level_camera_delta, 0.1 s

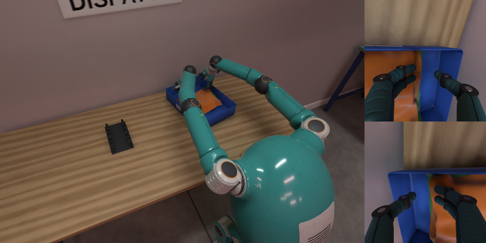R 146 891 1193, -22 91 34, 52 40 -75, 36, tips 0 -27 145, 12 26 147, -12 26 147. L -6 892 1093, -22 92 33, -52 -40 76, 36, tips 0 27 145, 12 -26 146, -12 -26 146. Base. Camera 977, 1 72 69, 100 -1 0

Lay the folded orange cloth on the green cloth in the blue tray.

R501500501500500500501t500500500i500500500m500500500 L500499502500500500501t500500500i500501500m500500500 B500500500
